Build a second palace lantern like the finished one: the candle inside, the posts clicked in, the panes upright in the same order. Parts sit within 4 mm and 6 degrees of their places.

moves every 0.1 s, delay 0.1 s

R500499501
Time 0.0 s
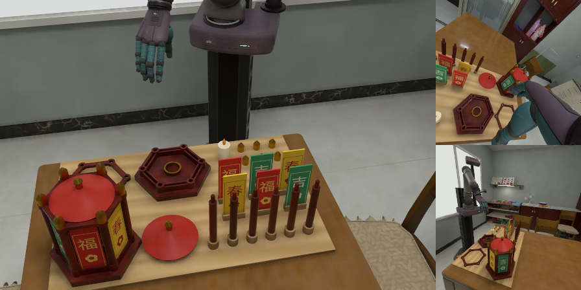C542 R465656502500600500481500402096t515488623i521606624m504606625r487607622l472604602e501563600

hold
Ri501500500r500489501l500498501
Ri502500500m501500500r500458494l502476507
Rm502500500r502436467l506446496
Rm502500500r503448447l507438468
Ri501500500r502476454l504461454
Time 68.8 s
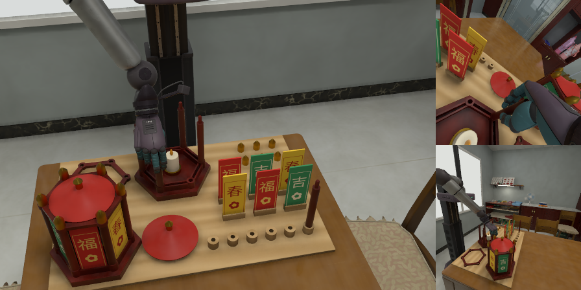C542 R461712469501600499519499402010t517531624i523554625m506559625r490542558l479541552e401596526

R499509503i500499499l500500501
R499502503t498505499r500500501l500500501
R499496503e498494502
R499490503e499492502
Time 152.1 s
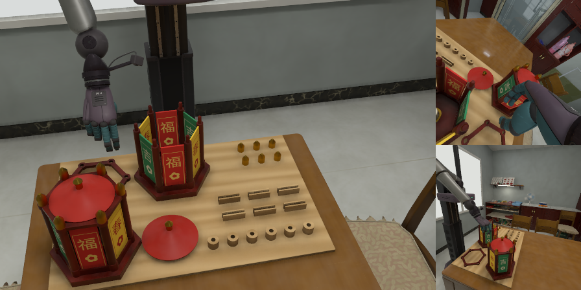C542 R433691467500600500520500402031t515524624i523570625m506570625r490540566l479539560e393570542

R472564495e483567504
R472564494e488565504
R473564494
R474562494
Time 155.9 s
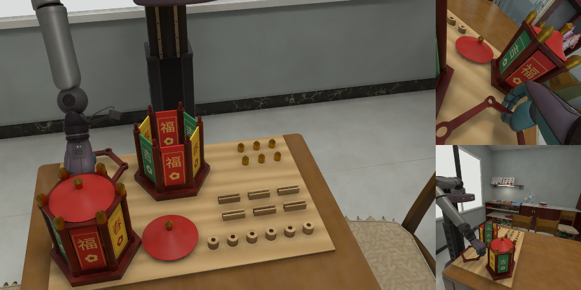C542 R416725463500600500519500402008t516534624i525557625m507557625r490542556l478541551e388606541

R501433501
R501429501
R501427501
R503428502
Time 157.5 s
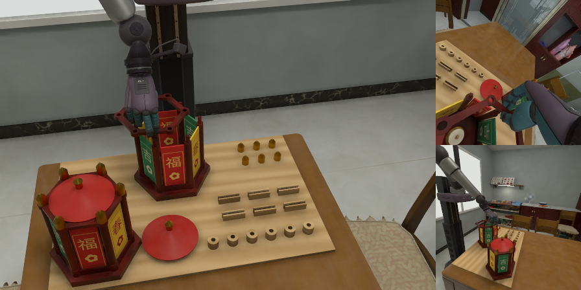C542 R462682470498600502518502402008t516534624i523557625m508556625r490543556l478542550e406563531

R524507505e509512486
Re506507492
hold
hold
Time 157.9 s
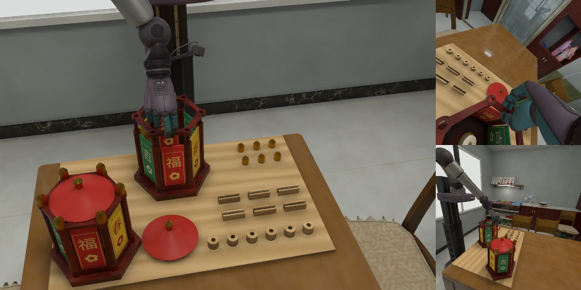C542 R470684471497600502518502402008t516534624i523557625m508556625r490543556l478542550e410567526

hold
R500501501501497499500
R500503501502495499500
R500507501502494499500
R500510500
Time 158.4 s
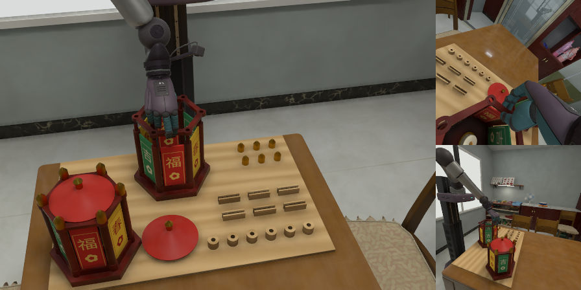C542 R470684471498600502520503402008t516534624i523557625m508556625r490543556l478542550e410567525

R500514501
R500516501e492520497
R500516501e492522497
R500515501t502528488i498487495m497488494e494519497
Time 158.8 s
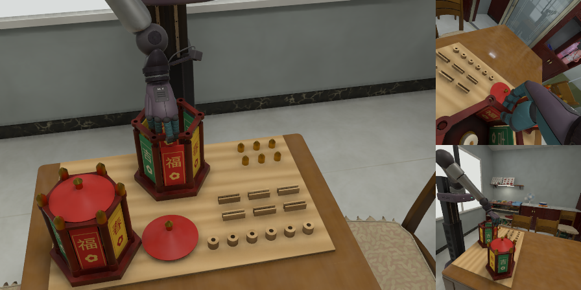C542 R470688471498600503523504403008t516534624i523557625m508556625r490543556l478542550e410570524

R500511501e497512497
Re499507498
hold
hold
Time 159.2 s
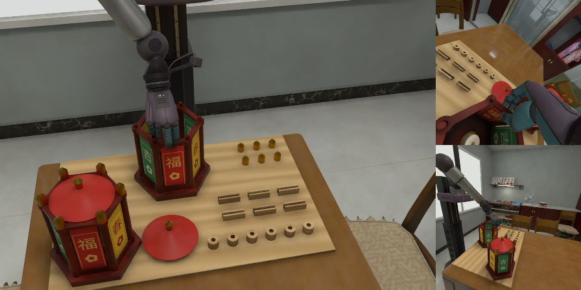C542 R470692471498600503523504403008t516534624i523557625m505556625r490543556l478542550e408575524

R500500501t501521492i499490496m500491496
Rt500507498i500496499m500497499
R500499501t500499500i500501500m500501500
R500497501t500497500i499503500m500503500
R500487502t500496500i500505500m500505500
R503475502t500487500i500515500m500516500r500500503l500499503
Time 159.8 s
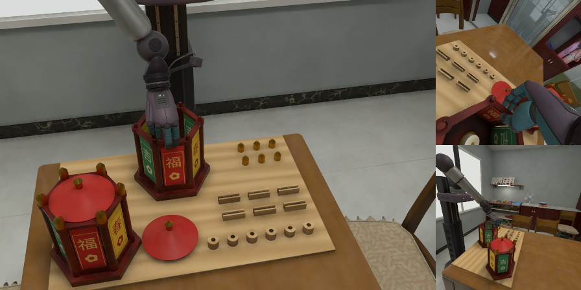C542 R470692471498600503523504403012t515531624i523559626m505558625r490543556l478542550e408575524

R515468504499502500500t500490500i501513500m501513500r500499504
R530470506499504500500t500493500i501509500r500498507l501498506
R545487509499506500500t500499500r500499504l500499503e525499482
R555507510499508500500r500501504e529523470
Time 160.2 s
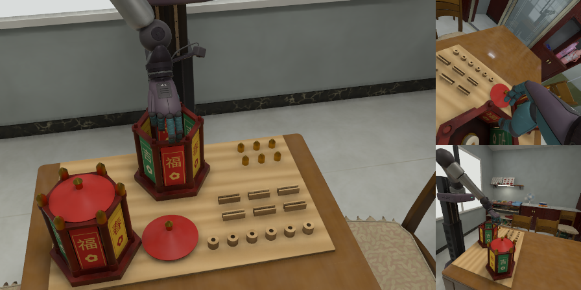C542 R473684472499600503522503402036t515521624i523572625m506572625r490542560l478540554e412567524

R560524513500509500500r500500502l500500502e533541463
R562531516499509499500r500500502e539550462
R559534522499509499500e543552465
R556536529499510500500r500499501l501500502e545555469
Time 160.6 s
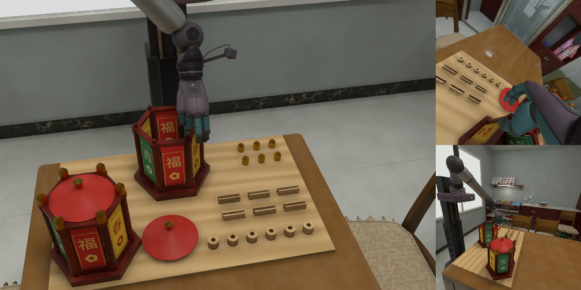C542 R491689475499600503513503401036t515521625i524573626m506572625r490541564l478540557e422576514

R549537538499510500500r500499501e546553474
R541538546499510500500r500499501e545555480
R532537553499510500500r500500501e542554486
R525536558499510500500r500500501e538555491
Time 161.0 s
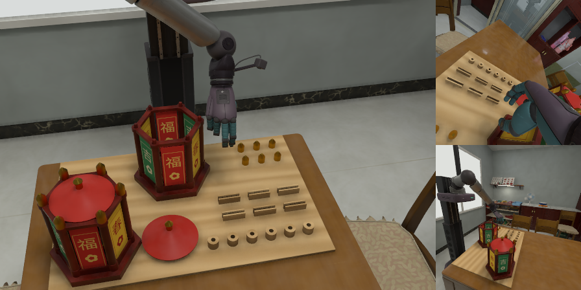C542 R508700485500600502502502400036t515521625i524573626m506572625r490540565l479540559e436593505

R519534561499510500500
R515535562499509499500
R512539557499508499500
R509543549499507500500e531553507
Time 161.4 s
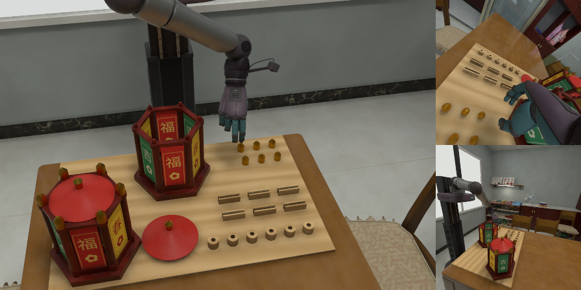C542 R515712504500600501491501400036t515521625i524573626m506572625r490540566l479540559e448610503

R506543534
R503538521
R501526510
hold
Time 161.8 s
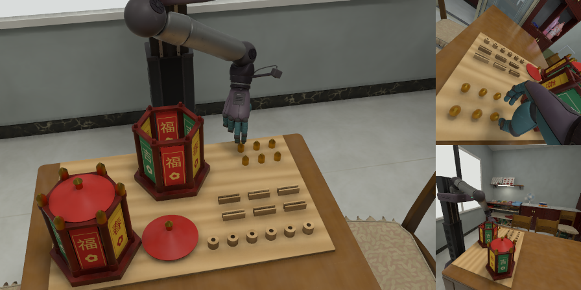C542 R518725516500600500485500401036t515521625i524573626m506572625r490540566l479540559e457625505

hold
hold
hold
R499508501t500506500i500494500m500496500
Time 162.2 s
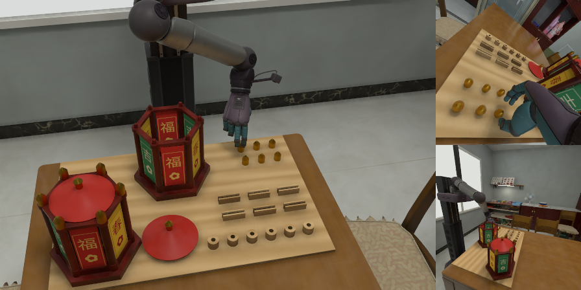C542 R518729517500600500485500401036t515521625i524573626m506572625r490540566l479540559e458627506

R499515501
R499522501i500494500m500496500
R499522501t500505500i500494500m500496500
R498516501500501499500t500505500i500494500m500496500e500512505
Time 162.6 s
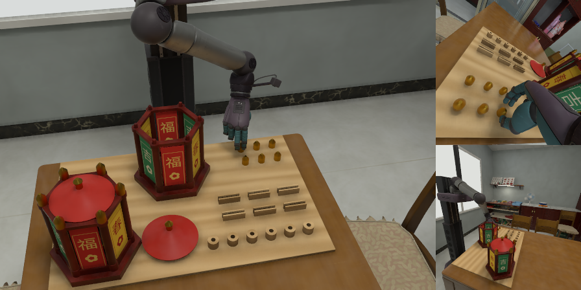C542 R518733517500600500485500401026t515527625i524566626m506568625r490540566l479540559e459629507

Ri500494500m500496500
Rt500505500i500494500m500496500
R499500501500500500500t499500500i500494500m500496501
Ri500499499m500496500
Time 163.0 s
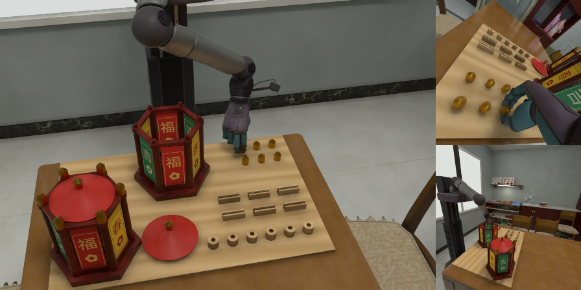C542 R518736517501600500484500401016t515531625i524560626m506563625r490540566l479540559e459632508

R499498501m500495500
R499489501t501503499i499499499m500499499
R500476501t501507498i499494499m500499499r500500499
R500458501t501508498m500499499r500500497l500500498e491476491
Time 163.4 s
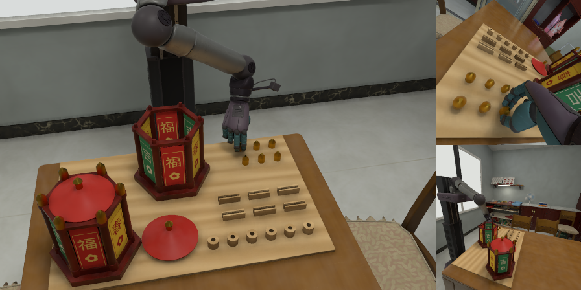C542 R518735517500600500484500401016t515529625i524559625m506561626r490540566l479540559e459632508

R499444500t500506499m500498499e488468490
R499434501i499496499r500500497l500500497e485462489
R498430500t501506499r500500497e485458490
R496429500e483457492
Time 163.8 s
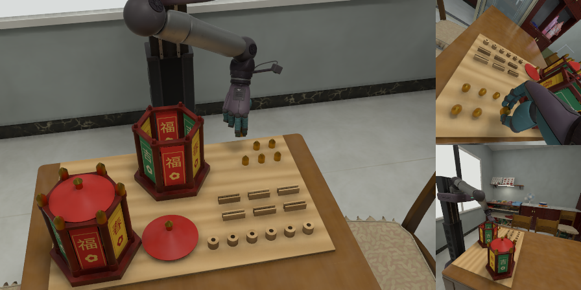C542 R518718517501600500484500401015t514530625i524558626m506561625r490540563l479540557e456623505

R492431498500499500500e478455494
R481436493500497500500e466450498
R468443488500495500500e452446504
R455456482500494500500e440444512
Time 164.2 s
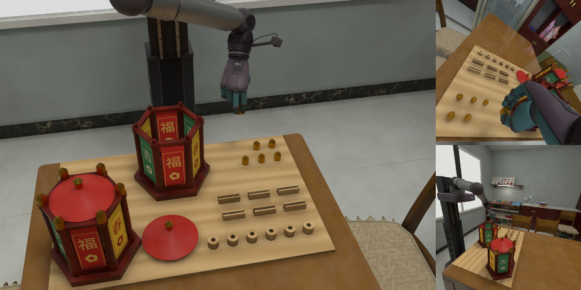C542 R515697516501600500486500401015t514530625i524558626m506561625r490540561l479540556e450609503

R445469479500493500500e430446521
R439480476500492500500e426450531
R436486475500491500500e425451540
R434489474500491500500e431451547
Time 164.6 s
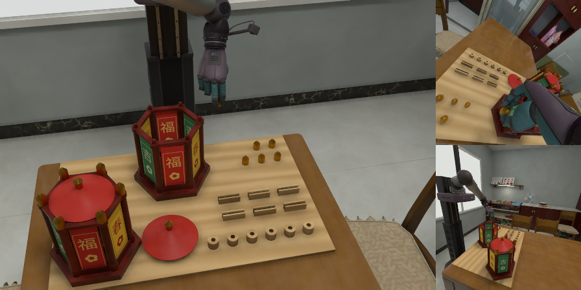C542 R498687509501600500494500400015t514530625i524558626m506561625r490540561l479540556e429592508

R434490474500491500500e438451552
R434490474500491500500e446452556
R435490474500491500500e455455557
R435490474500491500500
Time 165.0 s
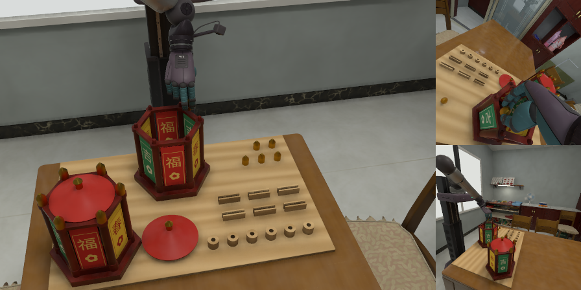C542 R478684500501600501504501400015t514530625i524558626m506561625r490540561l479540556e408576523

R435490474500491500500
R435490474499491500500
R438492476499492500500e485473541
R450500481500493500500e486489528
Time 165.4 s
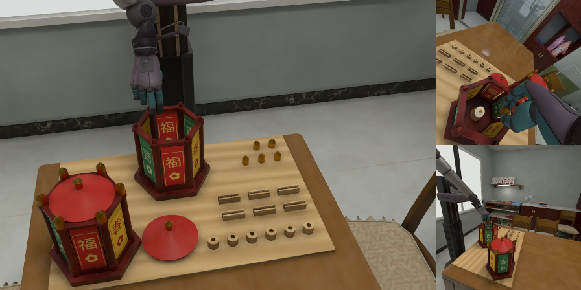C542 R457681491500600500514500401015t514530625i524558626m506561625r490540561l479540556e399563539

R465508487500495500500e487503516
R481510493
hold
hold
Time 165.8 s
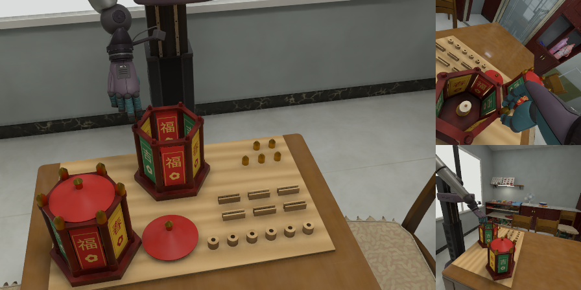C542 R446683486501600500519500402015t514530625i524558626m506561625r490540561l479540556e395561546

hold
hold
R501500500500500497500
R501502500499500494500
R501505499499500492500
